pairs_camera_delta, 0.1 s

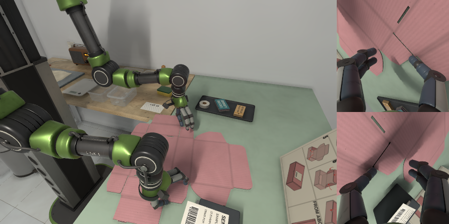R 18 254 577, 46 46 76, 63 -77 9, 70, tips 0 -45 146, 12 43 147, -12 43 147. L 79 60 838, 25 96 15, -33 -7 94, 70, tips 0 44 146, 12 -43 146, -12 -43 146. Base. Camera 588, -4 -80 -59

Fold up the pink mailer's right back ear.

R: position x=-47 y=+0 z=+15 rotation rx=-1.1 ry=-4.0 rz=-0.8 grip=+12 thumb thumb_x=+0 thumb_y=-11 thumb_z=-1 index index_x=+0 index_y=+0 index_z=+0 middle middle_x=+0 middle_y=+0 middle_z=+0 | L: position x=-37 y=+1 z=+9 rotation rx=-0.7 ry=+0.9 rz=+1.0 grip=+6 thumb thumb_x=+0 thumb_y=+5 thumb_z=+0 index index_x=+0 index_y=-1 index_z=+0 middle middle_x=+0 middle_y=-1 middle_z=+0 | base forward=+0 left=+0 turn_left=+0.0
